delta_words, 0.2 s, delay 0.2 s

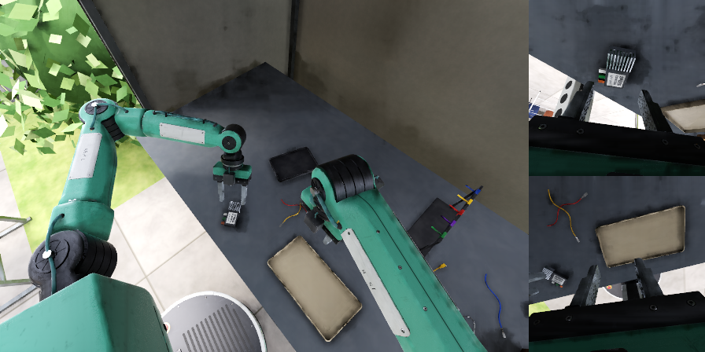R 108 527 186, 0 100 -1, 56 0 -83, 48. L -128 699 352, -9 86 -50, 98 0 -18, 62. Base. Camera 1573, -3 85 53, 100 3 0

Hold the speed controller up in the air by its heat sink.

R left 36 down 68 away 62 ccw 7 close 31 L down 7 near 1 tipaway 0 B500500500
